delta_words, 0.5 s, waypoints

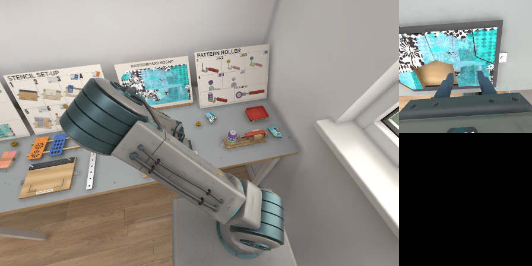R -99 725 372, 0 100 -1, 97 0 24, 51. Base. Camera 1563, 0 82 58, 100 0 0

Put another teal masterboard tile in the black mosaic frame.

R right 60 up 30 away 100 ccw 5 open 18 B500500500
